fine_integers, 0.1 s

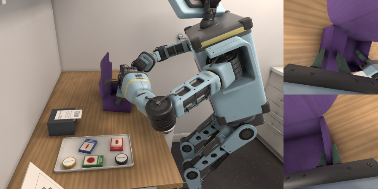R 546 -127 820, 53 1 -85, 3 -100 0, 10. L 525 91 877, 32 -40 -86, 0 -90 43, 36. Base. Camera 334 1067 1409, 6 -89 -45, -100 -9 4
54596,-12706,81951,-30108,-378,-8663,1012,52524,9137,87666,26710,978,4329,3588,0,0,0

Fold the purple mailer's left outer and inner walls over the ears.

54816,-12872,80306,-30021,-398,-9062,991,53023,8963,86875,28112,782,5420,3308,4,-1,0
